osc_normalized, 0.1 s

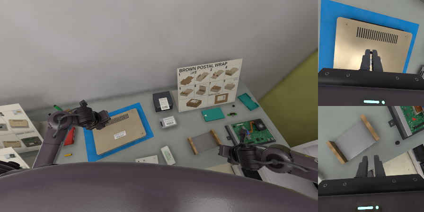R 312 -300 138, 34 -3 -94, -10 -99 0, 14. L 402 330 141, 33 3 -94, 55 -82 16, 4. Base. Camera 122 6 813, 52 5 -85, 9 -100 0

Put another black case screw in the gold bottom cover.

[0.000, 0.000, 0.000, 0.000, 0.000, 0.000, 0.74, -0.088, 0.015, -0.051, -0.030, 0.052, 0.072, 1.00, 0.000, 0.000, 0.000]
